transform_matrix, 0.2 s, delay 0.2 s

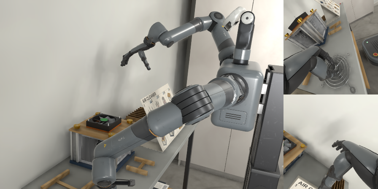R 559 -122 421, 0 0 -100, 100 -6 0, 96, tips 17 -27 116, 31 121 114, 6 122 115, -20 122 112. L 423 430 26, 0 0 -100, -40 91 0, 8, tips 17 -28 124, 25 -63 125, 6 -44 75, -13 -41 66. Base. Camera 61 1182 697, 32 -90 -29, -94 -35 6
right matrix: 0.064 0.998 0.000 0.559 0.998 -0.064 0.004 -0.122 0.004 0.000 -1.000 0.421; gripper: 0.096; thumb: 0.017 -0.027 0.116; index: 0.031 0.121 0.114; middle: 0.006 0.122 0.115; ring: -0.020 0.122 0.112
left matrix: -0.914 -0.405 0.001 0.423 -0.405 0.914 -0.005 0.430 0.001 -0.005 -1.000 0.026; gripper: 0.008; thumb: 0.017 -0.028 0.124; index: 0.025 -0.063 0.125; middle: 0.006 -0.044 0.075; ring: -0.013 -0.041 0.066
base: 0.000 0.000 0.000

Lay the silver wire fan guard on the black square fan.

right matrix: 0.064 0.998 0.000 0.560 0.998 -0.064 0.003 -0.121 0.003 0.000 -1.000 0.421; thumb: 0.017 -0.030 0.114; index: 0.030 0.121 0.114
left matrix: -0.914 -0.405 0.000 0.422 -0.405 0.914 -0.005 0.430 0.002 -0.005 -1.000 0.024; gripper: 0.000; thumb: 0.019 -0.049 0.118; index: 0.023 -0.040 0.117; middle: 0.006 -0.044 0.072; ring: -0.013 -0.041 0.063
